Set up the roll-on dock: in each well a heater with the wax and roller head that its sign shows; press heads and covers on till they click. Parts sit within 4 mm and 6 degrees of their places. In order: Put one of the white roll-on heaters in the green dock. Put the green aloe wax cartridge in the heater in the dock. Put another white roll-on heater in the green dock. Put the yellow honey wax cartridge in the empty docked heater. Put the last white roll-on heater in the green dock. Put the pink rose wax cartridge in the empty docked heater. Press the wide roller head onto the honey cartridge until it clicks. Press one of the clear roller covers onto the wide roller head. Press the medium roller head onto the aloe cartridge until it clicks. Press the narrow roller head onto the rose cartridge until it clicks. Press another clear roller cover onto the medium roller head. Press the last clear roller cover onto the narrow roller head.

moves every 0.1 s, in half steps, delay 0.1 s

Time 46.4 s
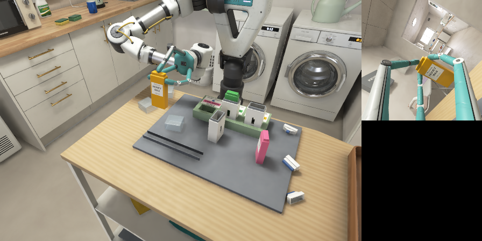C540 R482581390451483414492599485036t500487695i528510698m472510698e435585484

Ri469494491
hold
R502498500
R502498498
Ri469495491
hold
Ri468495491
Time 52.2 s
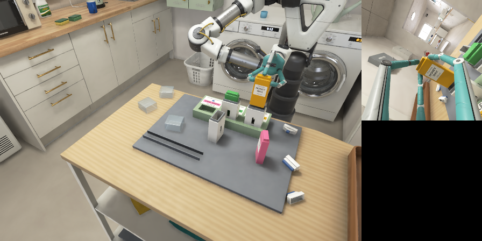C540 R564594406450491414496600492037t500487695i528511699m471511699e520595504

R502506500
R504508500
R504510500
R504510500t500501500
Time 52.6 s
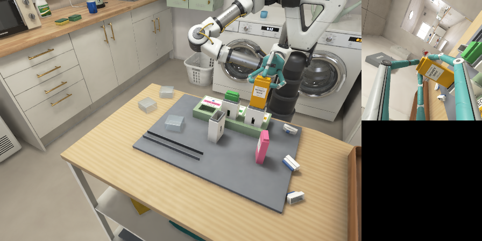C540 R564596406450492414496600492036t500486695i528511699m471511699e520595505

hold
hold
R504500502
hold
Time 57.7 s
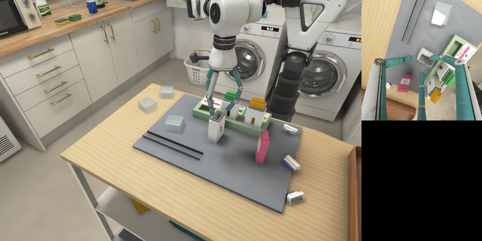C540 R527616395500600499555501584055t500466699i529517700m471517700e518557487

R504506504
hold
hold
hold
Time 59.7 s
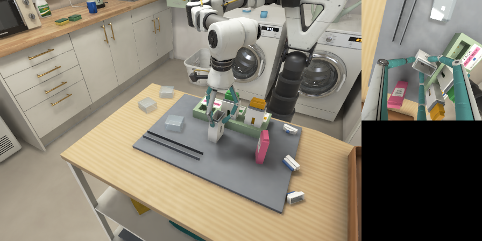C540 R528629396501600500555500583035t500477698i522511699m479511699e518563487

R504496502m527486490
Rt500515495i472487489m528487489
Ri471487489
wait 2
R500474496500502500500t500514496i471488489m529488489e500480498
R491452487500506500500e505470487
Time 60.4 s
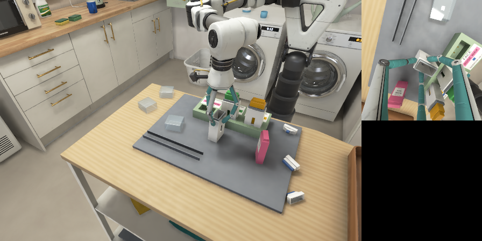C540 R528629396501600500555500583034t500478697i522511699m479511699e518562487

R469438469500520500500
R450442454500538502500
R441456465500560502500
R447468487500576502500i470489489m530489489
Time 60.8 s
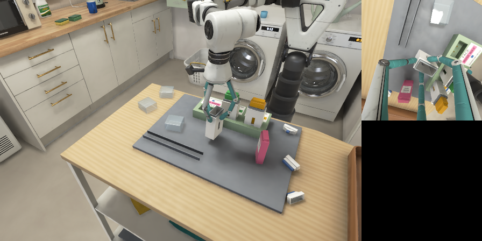C540 R522620390501600500566499575034t500478697i522511699m479511699e521557481

R460476520500584500500
R472478543500588500500
R481478560500590500500e465496555
R488478567500590502500i469490489m530490489
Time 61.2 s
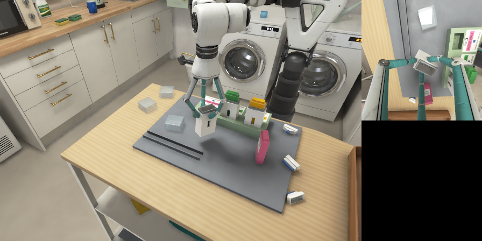C540 R515617392501600500591499542034t500479697i522512699m479511699e520556484

R495478579500590500500
R502480588500588500500
R516482605500582500500i470490489m530491489
R529484616500574500500t500512497
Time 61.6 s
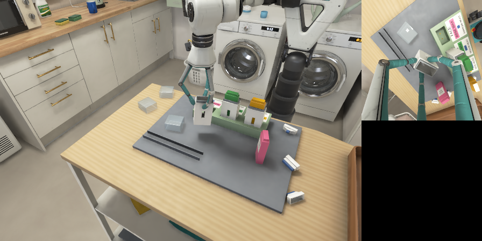C540 R514614406500600500599500486034t500479697i521512699m479512699e511557500

R539490615502558500500
R540500605502542498500e474506591
R535514579502526498500e483508572
R527524556502516498500e489510553
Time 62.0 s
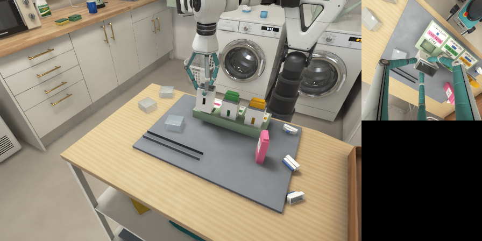C540 R519613425500600499589500455034t500479697i522513699m479512699e506558516

R517522531
Rt500510497i469491489m531491489
hold
hold
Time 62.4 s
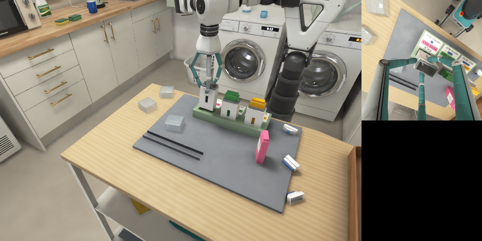C540 R521616430500600500587500450034t500479697i522513699m479512699e506559519

hold
R502498502500500498500
R498502504498500496500
R497504506495500494500t500509498m531492489
R495506507495500492500
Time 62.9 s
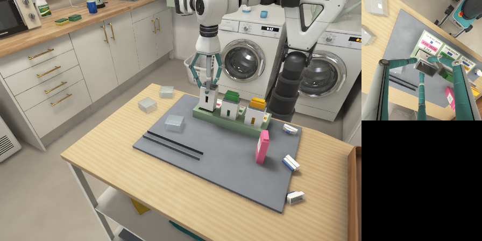C540 R521617430502600500587498450034t500479697i521513699m479512699e505560520

R498506504
R500506502t500509498i468492489
R502506502
R502506502t500508498m531493489
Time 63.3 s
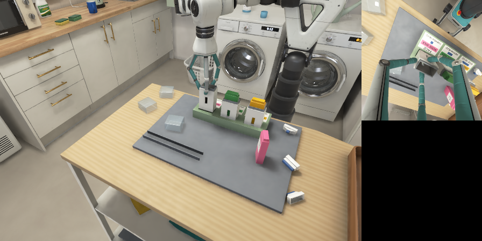C540 R520618431505600498587495450034t500479698i521513699m479513699e505560522

R502508502
R504510502m532493489
R504510502
hold
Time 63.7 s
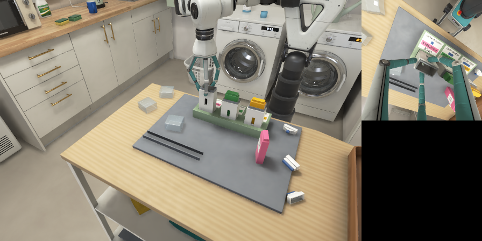C540 R520620431505600498587495450034t500479698i521513699m479513699e505561522

Ri468492489
Rt500507499
Rm532493489
hold
Ri468493488
R504506500
R504518500
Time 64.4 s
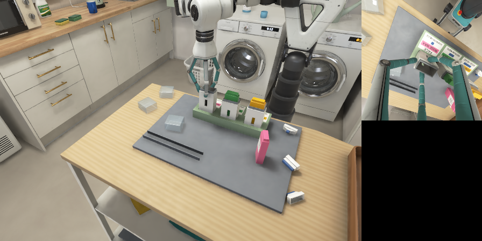C540 R520621431505600498587495450034t500479698i521513699m479513699e505562523

R504524500
R502522500t500505499i475491492m524492492
Rt500502500i490498498m510498498
Rt500499500i500501500m500501500
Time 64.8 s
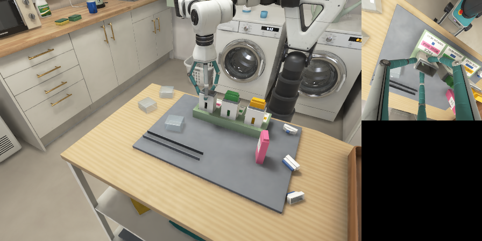C540 R520625431505600498587495450035t500479698i522513699m479513699e505563523

Ri501501500m499501500
Rt500498500i501501500m499501500
Rt500498500i501501500m499501500
R504498502t500493500i504502500m496503500
Rt500492501i506503500m494503500
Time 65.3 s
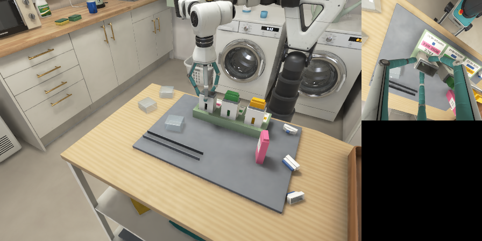C540 R520626431505600498587495450040t500477698i524515699m477514699e505563523

Rt500493501i504502500m496502500
Rt500496501i501500500
hold
hold
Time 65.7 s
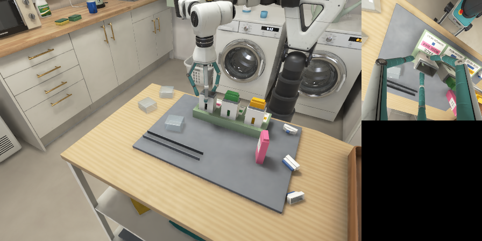C540 R520626431505600498587495450053t500468700i529516699m472517699e505564523

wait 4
R504470498
R507442493500504500500t500503500i498499500m502498500
R518410478500514500500t500505500i496498500m504497500
R536398458502526502500t500505500i496498500e507456445
R559406424502546502500t500503500i496498500m504498500e518456410
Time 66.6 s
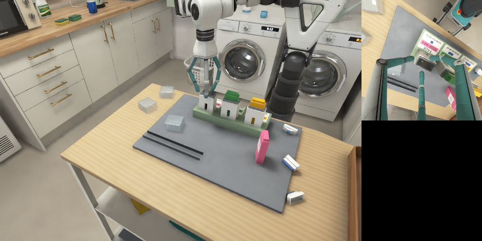C540 R522616429505600498584495447046t500471700i526515699m474515699e506559519

R581424394504564502500t500505499i493496499m506496499e533460376
R597452375504578502500t500501500i499499500m501499500e547472361
R604472366504586502500i500500501e559456358
R606488362502590504500i502501501e570456363
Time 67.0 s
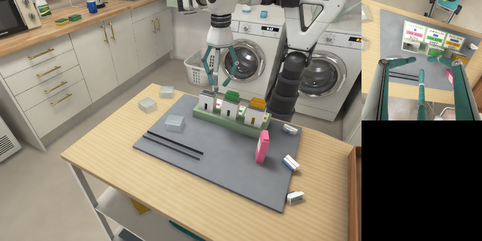C540 R532605415504600499565497424036t500475699i521512699m479512699e510554503

R606494362502592504500e584464362
R602502366502588504500e594482367
R599510372500584502500e599492376
R586524390498572502500
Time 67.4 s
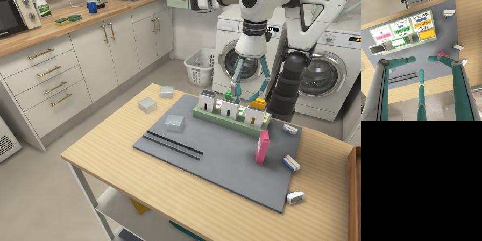C540 R551604389501600501513500401040t500474699i523513700m477513699e528547473

R572534409498558502500
R550546437498538502500
R531550463498522502500
R515538485
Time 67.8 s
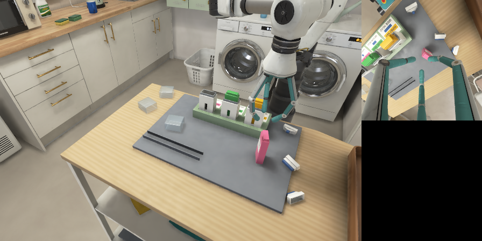C540 R561609375500600501483501402040t500474699i523513700m477513699e538549463

hold
hold
R504500502
hold
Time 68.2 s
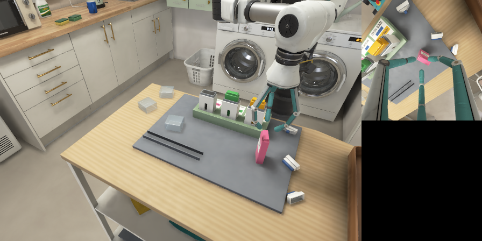C540 R563614373500600500478500402040t500474699i523513700m477513699e540551462

hold
R502518502
R502538502
R502552502
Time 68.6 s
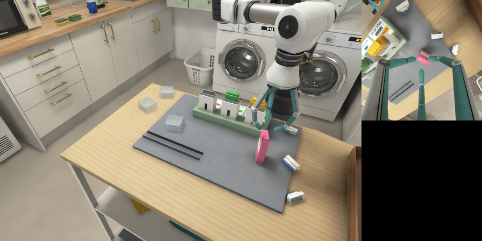C540 R563616373500600500478500402040t500474699i523513700m477513699e540552462

R502550500
R504540500
R504528502500498500500e500514502
R502516502e500504500
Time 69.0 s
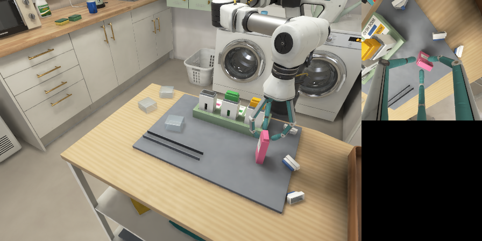C540 R563625373500600500479500402040t500474699i523513700m477513699e540557462

R502506502
hold
Rt500503500i497498499m502499500
Rt500508500i492495499m507496500
Rt500502500i498499499m501499500
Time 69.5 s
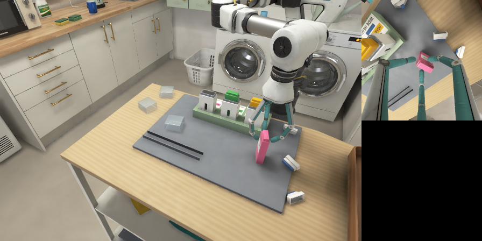C540 R563626373500600500479500402037t500476699i522512699m478512699e540557462

Rt500506498i491495498m508496498
Rt500502500i499500500m501500500
Rt500504501i497499501m503499501
Rt500502499i496498499m504498499
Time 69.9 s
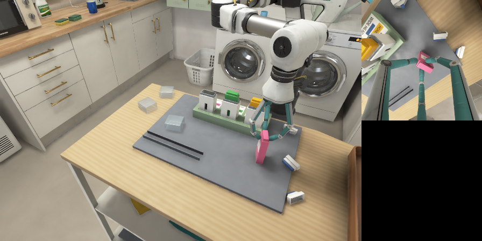C540 R563626373500600500479500402025t500481699i516509698m483510698e540557462

Rt500510496i485491494m515491495
Rt500518492i475485488m524486489
Rt500519493i474486488m525486489
Rt500516494i475488489m524489489
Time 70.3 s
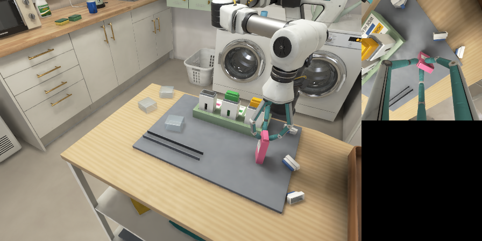C540 R563626373500600500479500402018t500486697i514506698m485507698e539557462

Rt500514495i475489490m525489490
Ri474489490
hold
Rm525490490
hold
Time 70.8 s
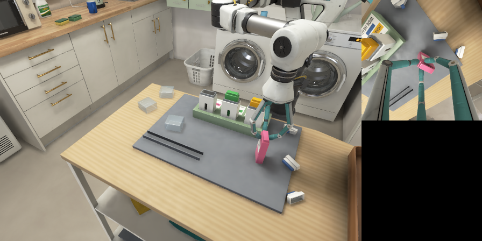C540 R563626373500600500479500402018t500486697i514506698m485507698e539557462

hold
R500472504t500513496i473490489
R495444509498496502500
R474416524500484504500
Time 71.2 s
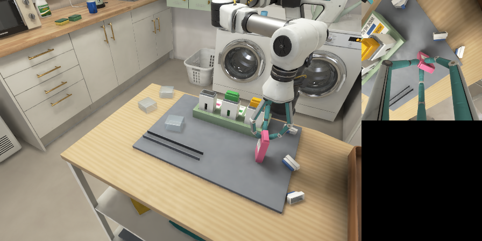C540 R562623373500600500480500402018t500487697i514507698m485508698e539555463

R450408547502468504500m526491490
R422410571504452502500
R404418591506438497500e425462579
R397424606506430495500t500512496i472490488m527490489e420466594
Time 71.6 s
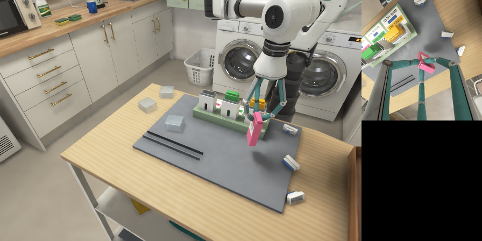C540 R553610381498600501498501400018t500487697i514507698m485508698e533550468

R398428616506426495500e421464606
R403430623504422496500e426452613
R411434629503420494500e431458623
R420438632501420494500i471491488m527491489
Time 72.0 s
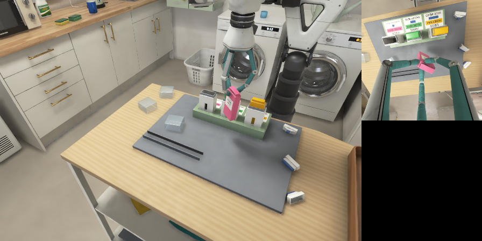C540 R536598400500600502540502409018t500487696i514507698m485508698e519544485

R432444631499422494500
R445458624498426496500e457474624
R458474610498434500500
R474500583498452502500t500510497m528491489
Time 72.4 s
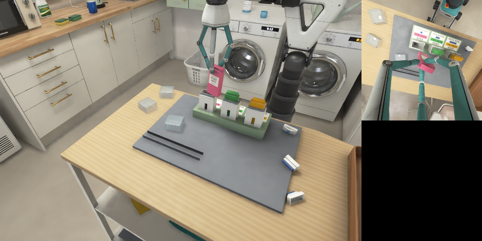C540 R523590424502600501579499438018t500487696i514508698m485509698e508538511

R487524553498468504500
R496528524
hold
hold
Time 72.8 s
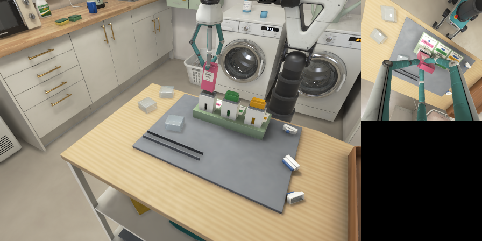C540 R521594430501600500587500450018t500487697i514508698m485509698e506540519

R504498502
Rt500509497i470491487m529492488
hold
R500498502498500498500i471492488
R499502506495500492500m528492489
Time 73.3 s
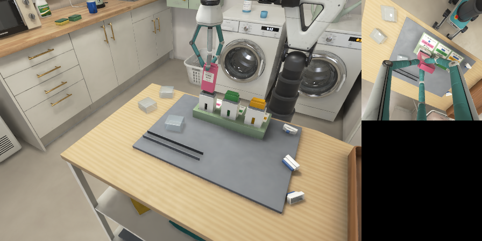C540 R521594430501600500587500450018t500487697i514508698m485509698e506540519

R495506509493500489500
R495508509493500489500t500508498m529492489
R497508506493500491500
R500506504i470492488
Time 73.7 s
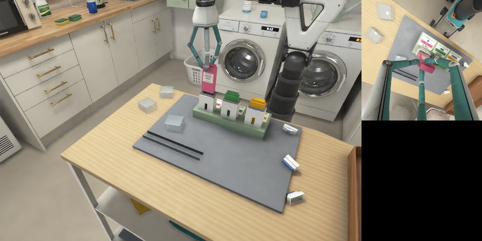C540 R520595431507600497586492450018t500487697i514508698m485509698e505542523

R502506502
R504506500
R504508500m529493488
R502510500i470493487
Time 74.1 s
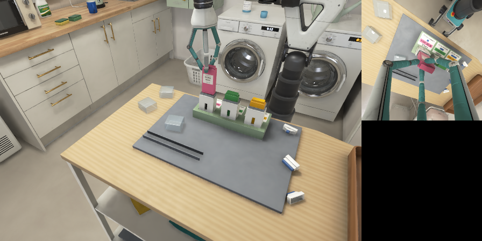C540 R520597431508600496586491450018t500487697i514508698m485509698e505543524

R502508502t500507498
R502504502m529493489
R504500502
hold
